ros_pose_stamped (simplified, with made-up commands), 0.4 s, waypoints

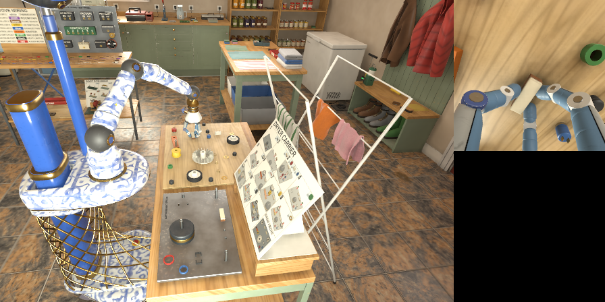R 455 339 25, -1 0 -100, 99 12 -1, 22, tips 0 -21 147, 15 10 146, -15 10 146. Base. Camera 410 -1040 837, 14 82 -56, 99 -15 4
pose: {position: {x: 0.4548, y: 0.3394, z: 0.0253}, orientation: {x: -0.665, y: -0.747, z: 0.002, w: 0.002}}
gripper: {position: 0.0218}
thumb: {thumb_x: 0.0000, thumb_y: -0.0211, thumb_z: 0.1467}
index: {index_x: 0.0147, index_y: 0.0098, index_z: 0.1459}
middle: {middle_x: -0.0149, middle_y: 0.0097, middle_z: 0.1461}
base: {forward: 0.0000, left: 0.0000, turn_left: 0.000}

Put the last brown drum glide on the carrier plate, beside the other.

pose: {position: {x: 0.4569, y: 0.3229, z: 0.0753}, orientation: {x: -0.666, y: -0.746, z: 0.002, w: 0.002}}
gripper: {position: 0.0057}
thumb: {thumb_x: 0.0000, thumb_y: -0.0131, thumb_z: 0.1439}
index: {index_x: 0.0110, index_y: 0.0050, index_z: 0.1443}
middle: {middle_x: -0.0113, middle_y: 0.0049, middle_z: 0.1444}
base: {forward: 0.0001, left: 0.0000, turn_left: 0.000}
